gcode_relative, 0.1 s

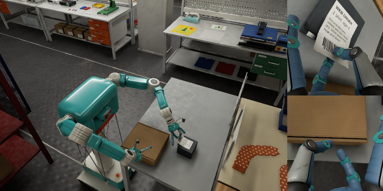R 486 -138 953, -2 67 -74, 72 -51 -47, 13, tips 0 -13 123, 93 0 111, 0 13 123, -91 0 113. L 669 131 900, 61 -23 -76, 77 -7 63, 0, tips 0 6 122, 77 0 122, 0 -3 122, -82 0 119. Base. Camera 892 -790 2131, -36 66 -66, 89 46 -3

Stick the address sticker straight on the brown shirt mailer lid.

T1 G91 G1 X0.0 Y0.0 Z0.0 A0.0 B0.0 C0.0 S12.6
T2 G91 G1 X1.2 Y-0.5 Z3.4
